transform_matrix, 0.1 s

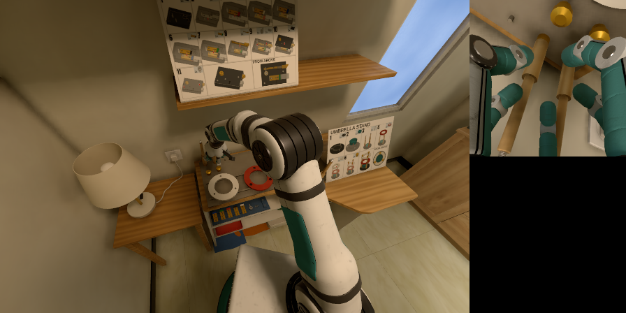R 582 422 141, 30 17 -94, -20 97 11, 52, tips 0 -34 147, 32 -11 146, 20 28 147, -20 28 147, -33 -10 147. Camera 18 204 817, 64 13 -75, 20 -98 0
matrix: -0.931 -0.204 0.304 0.582 -0.158 0.973 0.169 0.422 -0.330 0.109 -0.938 0.141; gripper: 0.052; thumb: 0.000 -0.034 0.147; index: 0.032 -0.011 0.146; middle: 0.020 0.028 0.147; ring: -0.020 0.028 0.147; little: -0.033 -0.010 0.147

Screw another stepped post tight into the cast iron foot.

matrix: -0.963 -0.193 0.188 0.603 -0.177 0.979 0.101 0.434 -0.204 0.064 -0.977 0.137; gripper: 0.050; thumb: 0.000 -0.032 0.147; index: 0.031 -0.010 0.146; middle: 0.019 0.027 0.147; ring: -0.019 0.026 0.147; little: -0.031 -0.010 0.147
